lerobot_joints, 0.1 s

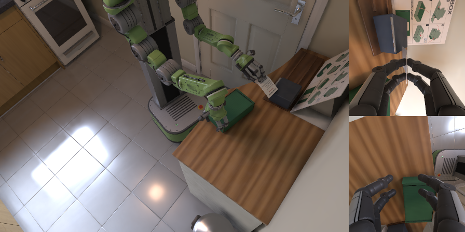R joints -8 31 30 56 71 -160 -102, 615 -118 943, 0 0 -100, -100 -1 0, 52, tips 19 -37 147, 18 31 147, -18 34 147, -18 -33 147. L joints -3 -35 40 103 152 49 3, 570 216 951, 92 13 -37, 37 5 93, 0, tips 19 5 145, 18 -6 145, -18 -5 146, -18 6 145. Torso joints 697. Base. Camera 1038 -482 1962, -48 19 -85, 58 80 -14
{"right_j1.pos": -8.4, "right_j2.pos": 31.0, "right_j3.pos": 30.0, "right_j4.pos": 56.1, "right_j5.pos": 70.7, "right_j6.pos": -160.0, "right_j7.pos": -101.5, "right_grip.pos": 41, "right_thumb_x.pos": 18.6, "right_thumb_y.pos": -36.6, "right_thumb_z.pos": 146.5, "right_index_x.pos": 18.4, "right_index_y.pos": 31.4, "right_index_z.pos": 146.7, "right_middle_x.pos": -18.4, "right_middle_y.pos": 34.0, "right_middle_z.pos": 146.8, "right_ring_x.pos": -18.4, "right_ring_y.pos": -33.4, "right_ring_z.pos": 146.8, "left_j1.pos": -3.1, "left_j2.pos": -34.6, "left_j3.pos": 40.4, "left_j4.pos": 103.1, "left_j5.pos": 151.6, "left_j6.pos": 49.0, "left_j7.pos": 2.8, "left_grip.pos": 0, "left_thumb_x.pos": 18.8, "left_thumb_y.pos": 5.3, "left_thumb_z.pos": 145.4, "left_index_x.pos": 18.4, "left_index_y.pos": -6.2, "left_index_z.pos": 145.5, "left_middle_x.pos": -18.4, "left_middle_y.pos": -5.5, "left_middle_z.pos": 145.9, "left_ring_x.pos": -18.4, "left_ring_y.pos": 5.9, "left_ring_z.pos": 145.5, "t1.pos": 697.3, "forward.pos": 0.0, "left.pos": 0.0, "turn_left.pos": 0.0}

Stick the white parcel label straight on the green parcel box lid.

{"right_j1.pos": -8.4, "right_j2.pos": 31.1, "right_j3.pos": 29.9, "right_j4.pos": 56.1, "right_j5.pos": 70.6, "right_j6.pos": -159.9, "right_j7.pos": -101.6, "right_grip.pos": 34, "right_thumb_x.pos": 18.6, "right_thumb_y.pos": -31.6, "right_thumb_z.pos": 146.5, "right_index_x.pos": 18.4, "right_index_y.pos": 26.4, "right_index_z.pos": 146.7, "right_middle_x.pos": -18.4, "right_middle_y.pos": 29.0, "right_middle_z.pos": 146.8, "right_ring_x.pos": -18.4, "right_ring_y.pos": -28.4, "right_ring_z.pos": 146.8, "left_j1.pos": -11.5, "left_j2.pos": -36.5, "left_j3.pos": 40.1, "left_j4.pos": 105.5, "left_j5.pos": 146.4, "left_j6.pos": 50.5, "left_j7.pos": 7.4, "left_grip.pos": 0, "left_thumb_x.pos": 18.8, "left_thumb_y.pos": -3.7, "left_thumb_z.pos": 140.9, "left_index_x.pos": 18.4, "left_index_y.pos": 7.3, "left_index_z.pos": 139.1, "left_middle_x.pos": -18.4, "left_middle_y.pos": 8.7, "left_middle_z.pos": 138.2, "left_ring_x.pos": -18.4, "left_ring_y.pos": -8.0, "left_ring_z.pos": 138.3, "t1.pos": 697.3, "forward.pos": -0.1, "left.pos": -0.1, "turn_left.pos": 0.0}
